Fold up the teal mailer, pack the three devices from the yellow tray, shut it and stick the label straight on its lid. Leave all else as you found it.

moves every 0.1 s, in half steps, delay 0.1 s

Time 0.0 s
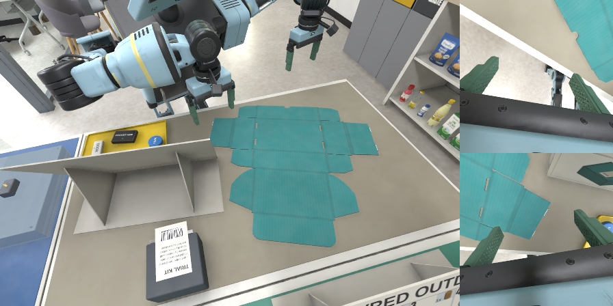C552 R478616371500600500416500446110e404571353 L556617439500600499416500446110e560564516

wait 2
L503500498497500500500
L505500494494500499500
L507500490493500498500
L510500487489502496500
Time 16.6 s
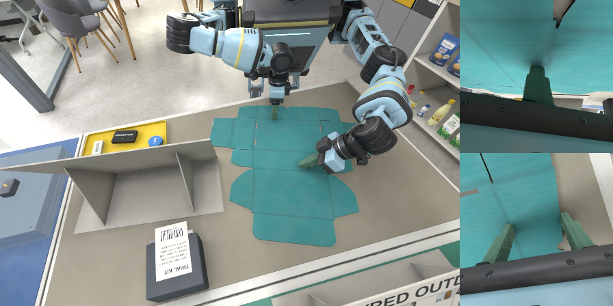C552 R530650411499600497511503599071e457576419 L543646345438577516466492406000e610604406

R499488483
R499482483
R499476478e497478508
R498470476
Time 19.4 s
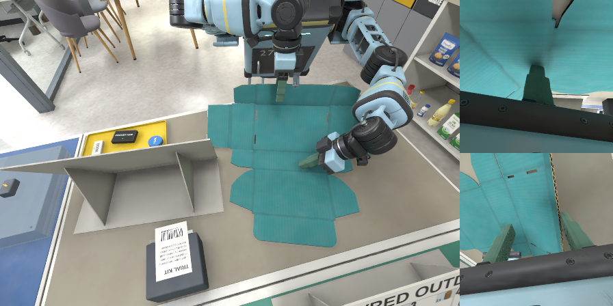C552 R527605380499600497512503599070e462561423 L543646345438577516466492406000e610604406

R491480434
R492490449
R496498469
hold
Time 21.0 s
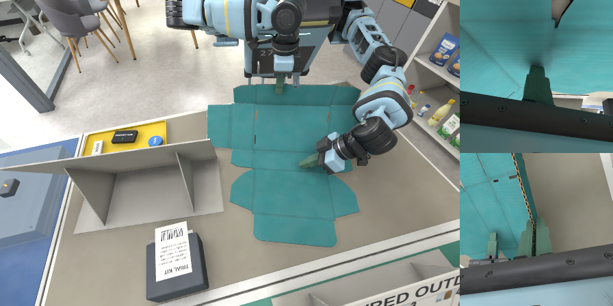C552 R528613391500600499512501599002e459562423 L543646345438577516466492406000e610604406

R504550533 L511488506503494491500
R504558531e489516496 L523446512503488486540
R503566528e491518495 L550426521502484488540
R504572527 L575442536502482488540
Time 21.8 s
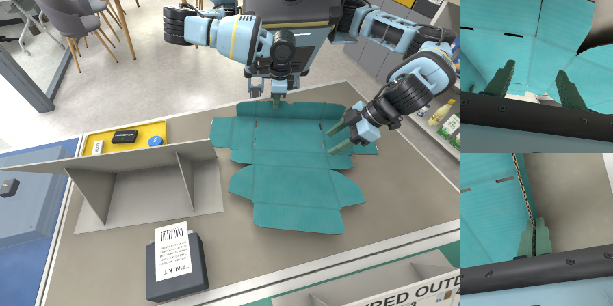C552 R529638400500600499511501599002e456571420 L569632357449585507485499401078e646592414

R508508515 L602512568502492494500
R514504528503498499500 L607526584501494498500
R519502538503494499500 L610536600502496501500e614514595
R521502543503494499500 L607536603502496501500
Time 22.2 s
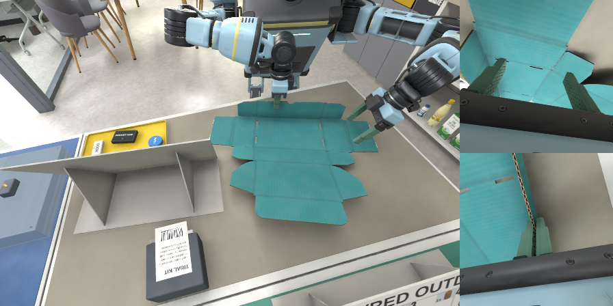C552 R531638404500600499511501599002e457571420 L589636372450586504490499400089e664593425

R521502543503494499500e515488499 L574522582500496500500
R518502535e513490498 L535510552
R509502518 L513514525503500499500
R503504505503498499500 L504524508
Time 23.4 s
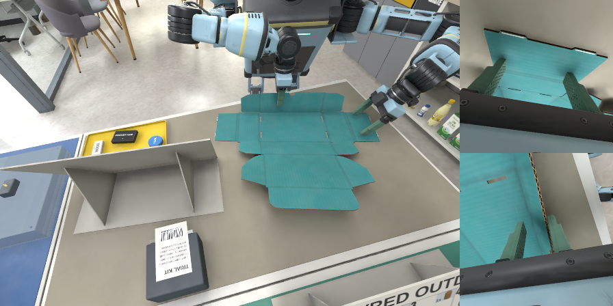C552 R535639413500600500507500600035e460569420 L602647388450586503493499400089e681598444

hold
R501492498500500500540
R499456496498494499540
R496422486496488499540
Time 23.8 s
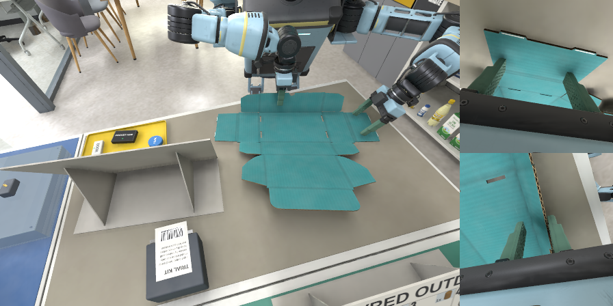C552 R535637412500600500506500600042e460569420 L602647388450586503493499400089e681598444

R482428458494484498540
R472454427494482498540
R466476408494484498532e479506506
R463486403494484498500
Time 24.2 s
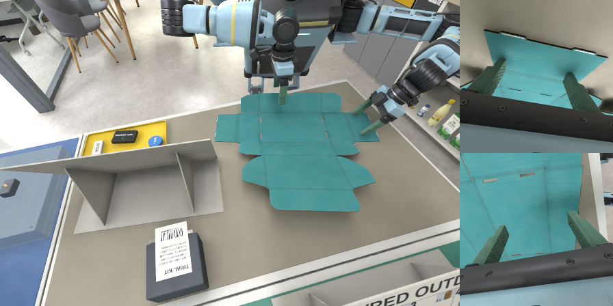C552 R531624401502600496494504600099e456566423 L602647388450586503493499400089e681598444

R462488405494484498500
R463488403494486498500
R463490403494486498500
R463492403494486498500e510512491
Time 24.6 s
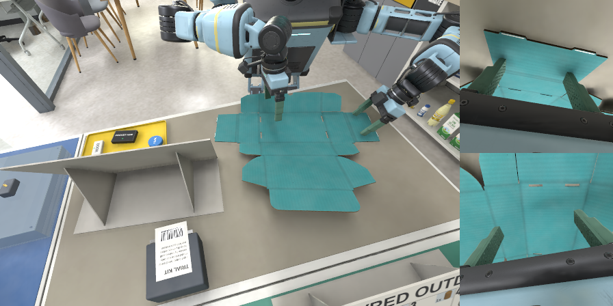C552 R522621380505600492483508598110e453569422 L602647388450586503493499400089e681598444

R460498404494488500500e515514488
R458506406496490501500e516516489
R457516409
R455522409
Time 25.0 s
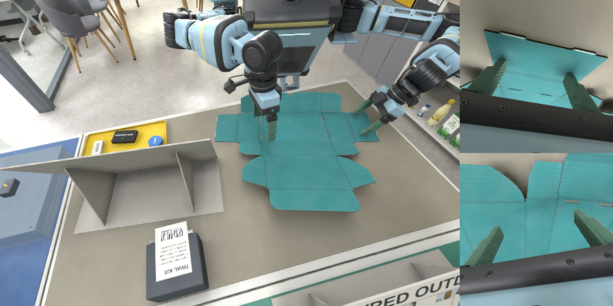C552 R512622357506599490474511596110e457574419 L602647388450586503493499400089e680598444

R454528411498500499500
R455532415
R462548430
R475560449
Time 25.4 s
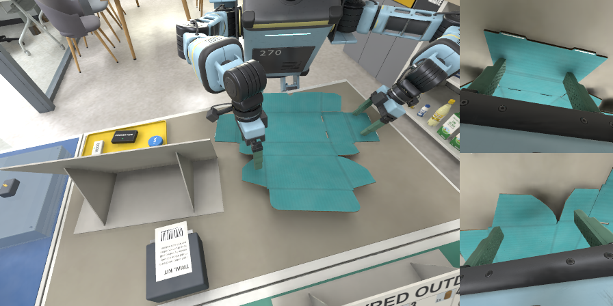C552 R502629339507599490474511596110e467582414 L602647388450586503493499400089e681598444

R488544473
R498516489
hold
hold
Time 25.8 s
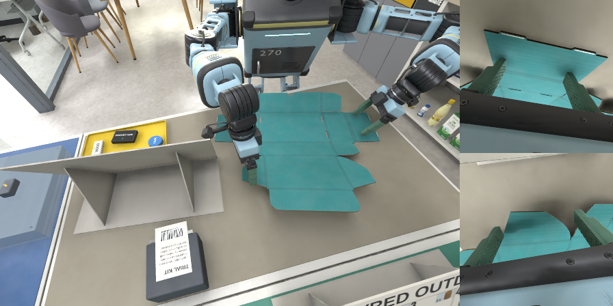C552 R500635335506599490474512596110e470585413 L602647388450586503493499400089e681598444

R502500501
hold
R501522492 L502508501
R500560475500496500500 L502514501
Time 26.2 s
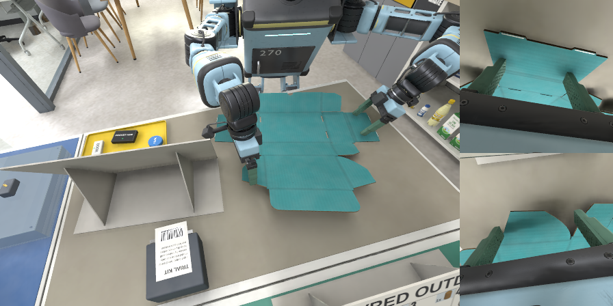C552 R500635335506599489474512596110e470585413 L602647388450586503493499400089e681598444

R500566481504494499500 L502516501
R502534507509498499500
R503482528509500497500
R504440537510500495500
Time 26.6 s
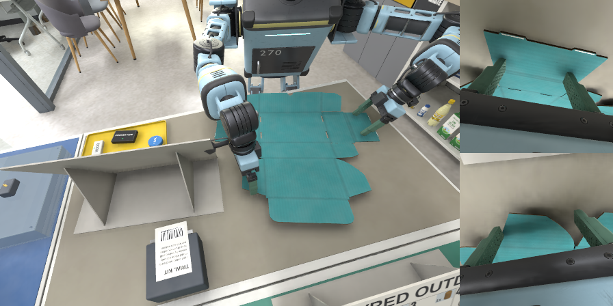C552 R501644335507600494472508596110e475591411 L602647388449586503493499400089e681598444

R507416542507498492500
R510414546506498489500
R512420551504500487500
R514428558503500486500
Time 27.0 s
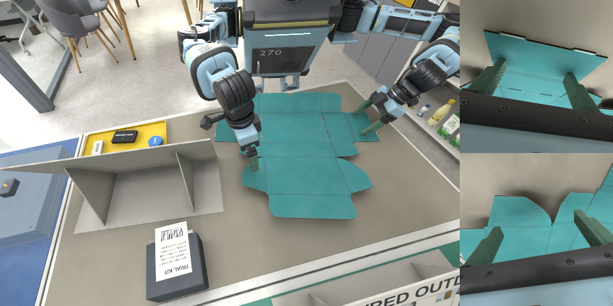C552 R503625346515599498472506596110e462581416 L602647388449586503493499400089e681598444

R514434564502500488500e439462532
R514440570500500487500
R516448577500500487500
R516458584500500487500
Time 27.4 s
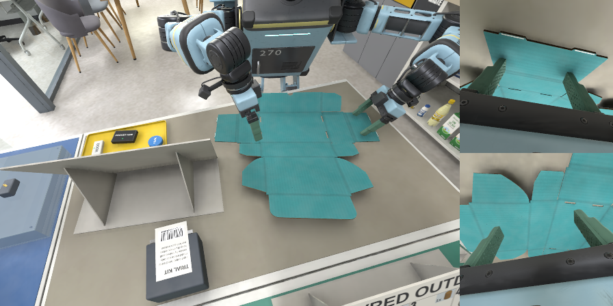C552 R505613360523597498473508596110e451575421 L602647388449586503493499400089e681598444

R515468587502498488500
R510476588501492492500
R506488589502486494500
R503496585505482497500e463502528
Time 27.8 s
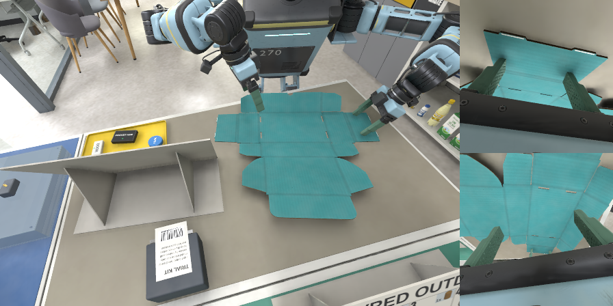C552 R508606379530595498470511595110e438574429 L602647388449586503493499400089e681598444

R500504580509480499500e471500524
R502512577509478499500
R500520574509478499500
R499528571508478501500
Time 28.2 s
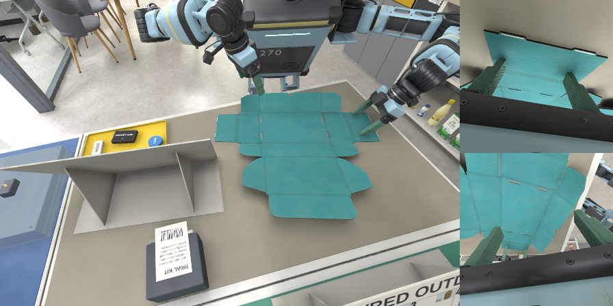C552 R508607397531595508456507589110e431574435 L602647388449586503493499400089e681598444

R499536567509478503500
R500544563509478505500e484514509
R500544551505482504500
R501538536501486503500
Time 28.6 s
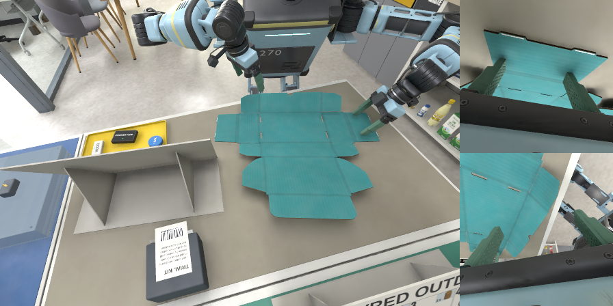C552 R507616412526595517442501581110e427578437 L602647388449586503493499400089e681598444

R500516513502494501500
R502482482501506498500
R503460453499516497500
R503452434495522496500
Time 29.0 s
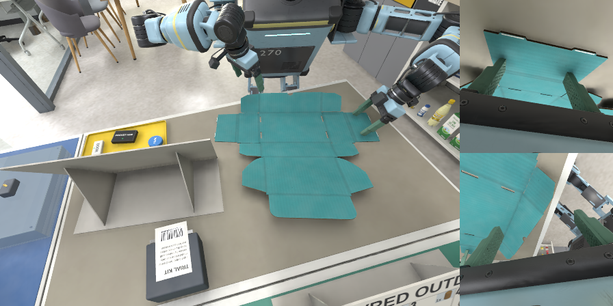C552 R507616412527595517442502581110e426579437 L602647388449586503493499400089e681598444

R494456418e522480486
R479462406500500500500e531486477
R467474402496486492500e524500479
R461490409487472475500
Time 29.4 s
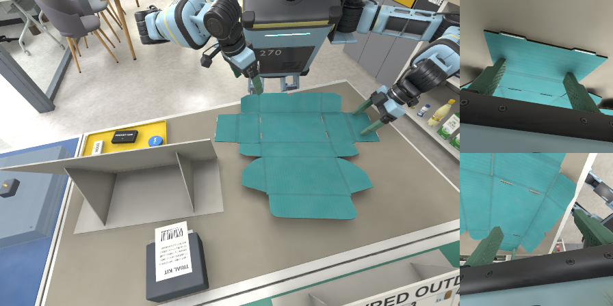C552 R504606394529594514446504584110e431576434 L602647388449586503493499400089e681598444

R454502417480474466460
R448512423482490471460
R448520428485502476460
R453530432487506477460
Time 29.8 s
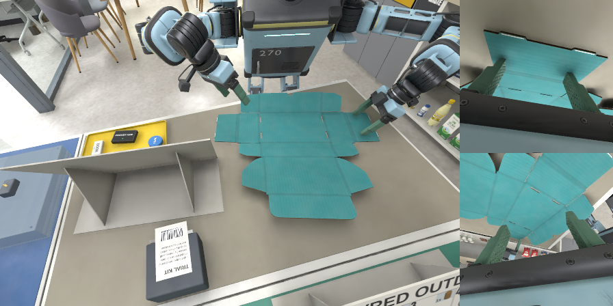C552 R494607376548587508439526575080e429582433 L602647388449586503493499400089e681598444

R461544440490510473460
R475562456495516471460e476548515
R489578471499516478460e477546518
R503586484499508489471e489542507
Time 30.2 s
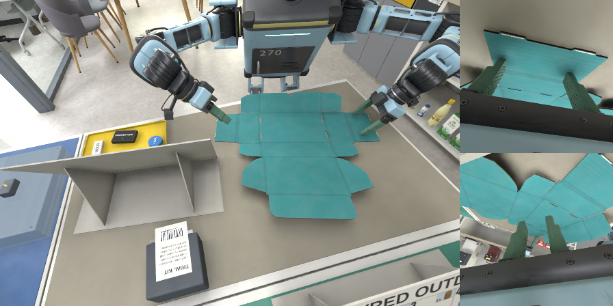C552 R487618365564576498453542578022e425592435 L602647388449586503493499400089e681598444

R509568492499502496500
R506532496
hold
hold
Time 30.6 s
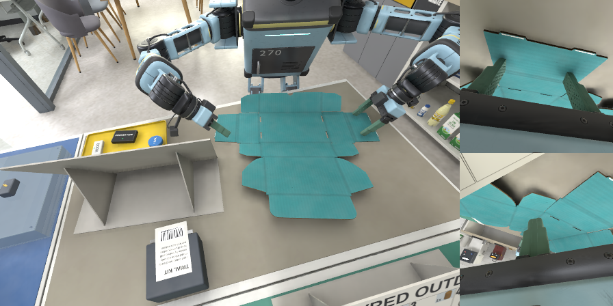C552 R488629364567574497456543578000e424599437 L602647388449586503493499400089e681598444

hold
hold
hold
R501502496
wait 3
R522490491502514524540
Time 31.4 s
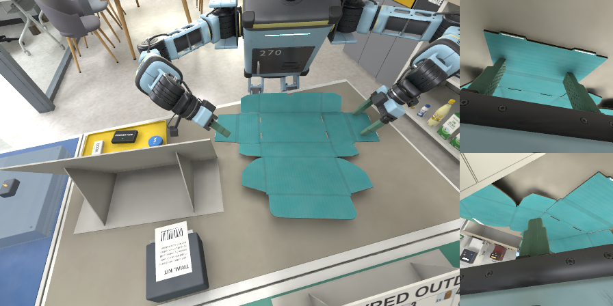C552 R488629364567574497456543578000e424599436 L602647388449586503493499400089e681598444

R544480483505528548540
R555474481506532557540
R549478479506532557540
R542480474505532559540
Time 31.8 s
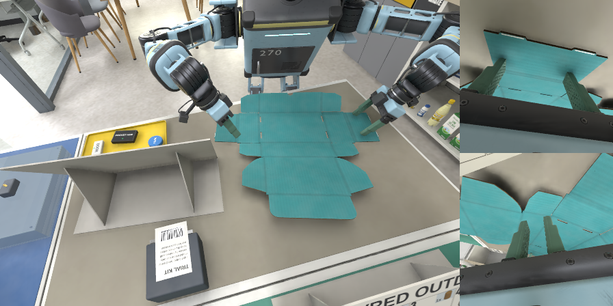C552 R496625361537592490460526588038e436585427 L602647388449586503493499400089e681598444

R536486468507530555540 L502516501
R527498446504520539540
R515510425501512522536
R502520420501506509500
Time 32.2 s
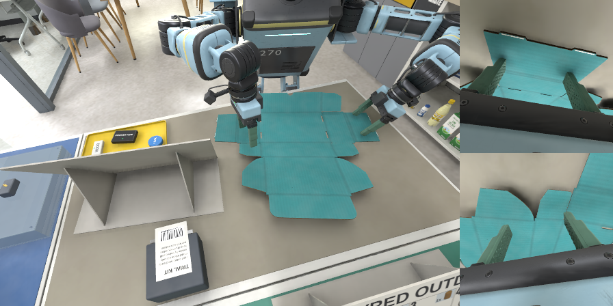C552 R503623351502599489471511595095e459578417 L602647388449586503493499400089e681598444

R493524426
R487528432
R489538444
R494552456
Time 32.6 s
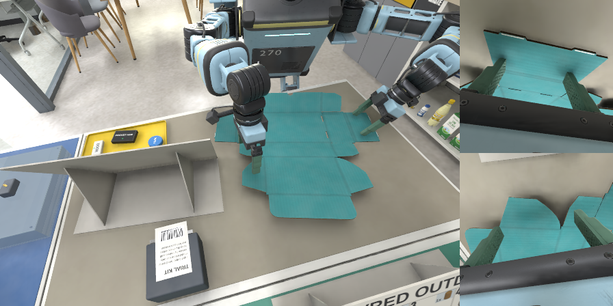C552 R502627338500600490472509596110e472582413 L602647388449586503493499400089e681598444

R495552465
R495534477
hold
hold
